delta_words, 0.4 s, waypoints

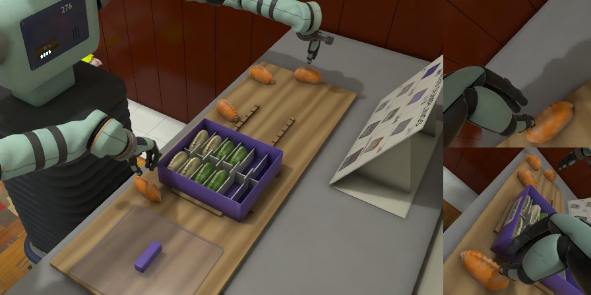R -171 740 719, 0 100 0, 66 0 75, 15, tips 13 26 105, 18 53 106, 3 53 105. L 284 740 1199, 0 100 -1, -43 0 -90, 14, tips 13 -26 105, 18 -53 106, 4 -53 106. Base. Camera 842, 1 68 73, 100 -1 0

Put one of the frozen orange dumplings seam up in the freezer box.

R right 0 open 1t500500500i500500500m500500500 L left 1 near 2 tipaway 0 open 1t500500500i500500500m500499500 B500500500
